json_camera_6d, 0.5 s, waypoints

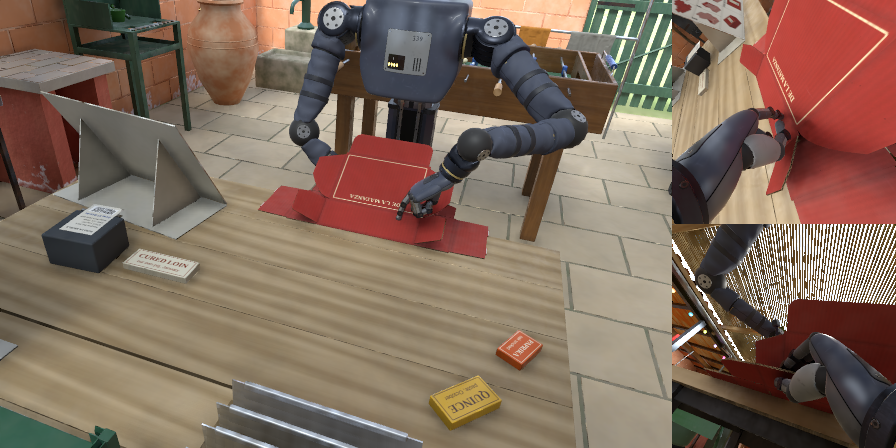R 216 -65 1354, 39 49 -78, 6 -86 -51, 0, tips 14 39 124, 18 51 124, 3 51 125, -12 51 121, -29 50 109. L 217 -8 1172, 10 87 47, 97 2 -24, 0, tips 33 -78 94, 29 -115 120, 6 -41 64, -9 -37 59, -22 -38 55. Base. Camera 1422, 5 -85 -52
{"right": {"position": [0.216, -0.065, 1.354], "rotation": [0.919, -0.156, 0.363, 0.058, -0.856, -0.514], "gripper": 0.000, "thumb": [0.014, 0.039, 0.124], "index": [0.018, 0.051, 0.124], "middle": [0.003, 0.051, 0.125], "ring": [-0.012, 0.051, 0.121], "little": [-0.029, 0.050, 0.109]}, "left": {"position": [0.217, -0.008, 1.172], "rotation": [0.224, -0.484, 0.846, 0.969, 0.021, -0.245], "gripper": 0.000, "thumb": [0.033, -0.078, 0.094], "index": [0.029, -0.115, 0.120], "middle": [0.006, -0.041, 0.064], "ring": [-0.009, -0.037, 0.059], "little": [-0.022, -0.038, 0.055]}, "base": [0.000, 0.000, 0.000]}

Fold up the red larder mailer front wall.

{"right": {"position": [0.214, -0.061, 1.352], "rotation": [0.922, -0.160, 0.353, 0.050, -0.854, -0.518], "gripper": 0.000, "thumb": [0.015, 0.066, 0.112], "index": [0.020, 0.038, 0.119], "middle": [0.004, 0.043, 0.121], "ring": [-0.012, 0.048, 0.120], "little": [-0.027, 0.046, 0.108]}, "left": {"position": [0.224, 0.001, 1.182], "rotation": [0.261, -0.490, 0.832, 0.954, -0.003, -0.301], "gripper": 0.000, "thumb": [0.033, -0.078, 0.094], "index": [0.034, -0.083, 0.127], "middle": [0.006, -0.041, 0.064], "ring": [-0.009, -0.037, 0.059], "little": [-0.022, -0.037, 0.055]}, "base": [0.000, 0.000, 0.000]}
